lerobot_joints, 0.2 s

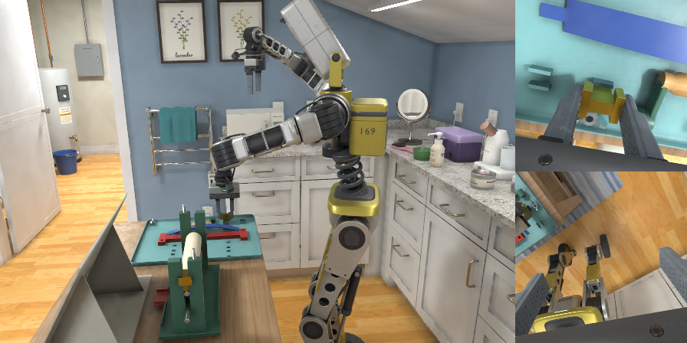R joints 125 50 -87 98 -62 115 -125, 381 -238 481, 0 0 -100, 0 -100 0, 110. L joints 72 14 -101 81 -106 72 1, 434 25 41, 0 1 -100, 94 34 0, 36. Torso joints 465. Base. Camera -62 1388 635, 25 -93 -28, -97 -25 -2
{"right_j1.pos": 124.9, "right_j2.pos": 50.0, "right_j3.pos": -86.8, "right_j4.pos": 97.8, "right_j5.pos": -61.6, "right_j6.pos": 115.4, "right_j7.pos": -125.1, "right_grip.pos": 100, "left_j1.pos": 71.6, "left_j2.pos": 14.1, "left_j3.pos": -101.3, "left_j4.pos": 80.9, "left_j5.pos": -105.9, "left_j6.pos": 72.5, "left_j7.pos": 0.8, "left_grip.pos": 33, "t1.pos": 465.3, "forward.pos": 0.0, "left.pos": 0.0, "turn_left.pos": 0.0}

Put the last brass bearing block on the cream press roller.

{"right_j1.pos": 124.9, "right_j2.pos": 50.0, "right_j3.pos": -86.8, "right_j4.pos": 97.8, "right_j5.pos": -61.6, "right_j6.pos": 115.4, "right_j7.pos": -125.0, "right_grip.pos": 100, "left_j1.pos": 73.7, "left_j2.pos": 14.9, "left_j3.pos": -100.2, "left_j4.pos": 83.2, "left_j5.pos": -104.5, "left_j6.pos": 74.5, "left_j7.pos": 1.5, "left_grip.pos": 24, "t1.pos": 465.5, "forward.pos": -0.1, "left.pos": 0.0, "turn_left.pos": 0.0}
